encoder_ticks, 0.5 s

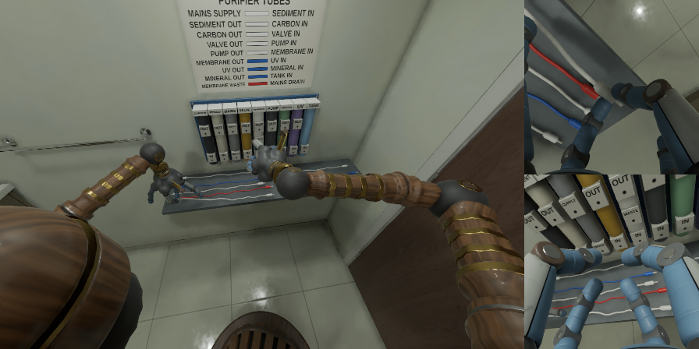R joints 24 79 -91 131 14 -78 -123, 642 172 1164, 78 51 -37, -9 -49 -87, 40, tips 0 -30 179, 30 0 179, 0 30 179, -30 0 179. L joints 91 65 -88 113 64 -100 43, 521 569 905, 2 5 -100, -91 -41 -4, 7, tips 0 13 178, 115 0 177, 0 -14 178, -115 0 177. Torso joints 338. Base. Head 15 44. Camera 115 25 1586, 69 19 -70, 26 -97 0
2316,2949,1011,3540,2211,1163,649,40,0,-30,179,30,0,179,0,30,179,-30,0,179,3088,2791,1043,3332,2779,907,2536,7,0,13,178,115,0,177,0,-14,178,-115,0,177,338,0,0,2048,2219,2548

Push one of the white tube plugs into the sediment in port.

2315,2949,1010,3540,2210,1163,649,40,0,-29,179,30,0,180,0,30,180,-30,0,180,3011,2845,1079,3498,2724,837,2756,0,0,-6,166,115,0,177,0,14,160,-115,0,178,338,0,0,2048,2218,2548
